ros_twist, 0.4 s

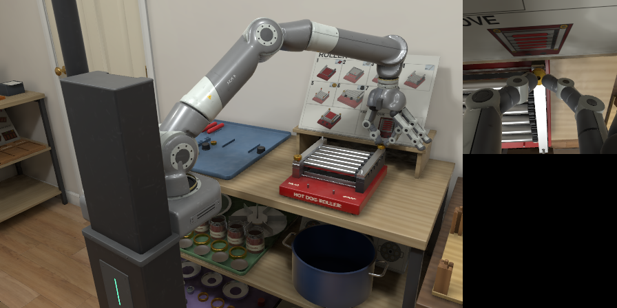R 659 -354 135, 6 0 -100, -4 -100 0, 5, tips 0 -15 176, 30 125 157, 0 13 178, -30 125 157. Base. Camera -592 -725 620, 72 58 -39, 61 -79 -5

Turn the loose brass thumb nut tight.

twist: {linear: {x: -0.002, y: 0.001, z: -0.008}, angular: {x: 0.11, y: 0.01, z: -1.64}}
gripper: {position: 0.005}
thumb: {thumb_x: 0.000, thumb_y: 0.000, thumb_z: 0.000}
index: {index_x: 0.000, index_y: 0.000, index_z: 0.000}
middle: {middle_x: 0.000, middle_y: 0.000, middle_z: 0.000}
ring: {ring_x: 0.000, ring_y: 0.000, ring_z: 0.000}
cmd_vel: {linear: {x: 0.000, y: 0.000}, angular: {z: 0.000}}
